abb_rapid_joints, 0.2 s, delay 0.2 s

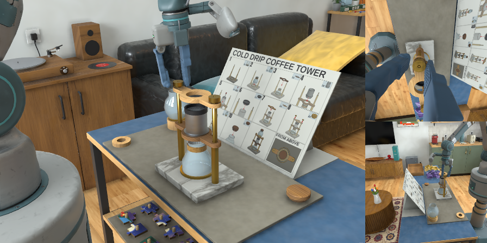R joints -21 22 111 -5 44 132, 509 169 259, 8 -3 -100, 95 -30 8, 35. Torso joints 202. Base. Camera 44 -644 542, 45 80 -39, 86 -50 -4
MoveAbsJ [-21.1,21.5,110.7,-4.8,44.2,132.2], vmax, fine, tool0;
g_MoveTo 35.4;
Set_torso [201.8];
Set_base [0.0,0.0,0.0];

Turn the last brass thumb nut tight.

MoveAbsJ [-20.3,21.3,111.0,2.4,43.1,69.5], vmax, fine, tool0;
Set_base [0.1,0.2,0.0];
